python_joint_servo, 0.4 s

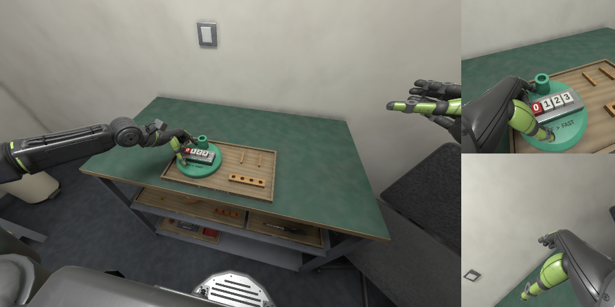R joints 24 59 10 140 -134 68 -63, 458 -258 356, 67 72 -19, 73 -68 3, 96, tips 15 -12 123, 21 106 124, 4 106 125, -13 107 122, -28 104 102. L joints 79 74 -93 111 80 -32 47, 487 249 62, -1 -50 -87, -100 3 -1, 62, tips 15 6 125, 15 -100 125, 6 -43 74, -10 -40 66, -21 -39 60. Torso joints 405. Base. Camera 99 16 514, 67 14 -73, 20 -98 0
right.servo_j([0.425, 1.026, 0.177, 2.448, -2.340, 1.195, -1.101])
right.gripper.move(0.096)
right.move_thumb(0.015, -0.012, 0.123)
right.move_index(0.021, 0.106, 0.124)
right.move_middle(0.004, 0.106, 0.125)
right.move_ring(-0.013, 0.107, 0.122)
right.move_little(-0.028, 0.104, 0.102)
left.servo_j([1.383, 1.296, -1.617, 1.930, 1.390, -0.567, 0.825])
left.gripper.move(0.062)
left.move_thumb(0.015, 0.006, 0.125)
left.move_index(0.015, -0.100, 0.125)
left.move_middle(0.006, -0.043, 0.074)
left.move_ring(-0.010, -0.040, 0.066)
left.move_little(-0.021, -0.039, 0.060)
torso.move(0.405)
base.move(0.000, 0.000, 0.000)

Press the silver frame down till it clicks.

left.servo_j([1.438, 1.341, -1.553, 1.949, 1.540, -0.646, 0.749])
left.move_thumb(0.015, 0.005, 0.125)
left.move_index(0.015, -0.100, 0.126)
left.move_middle(0.006, -0.043, 0.073)
left.move_little(-0.021, -0.039, 0.059)
base.move(0.000, 0.000, -0.001)
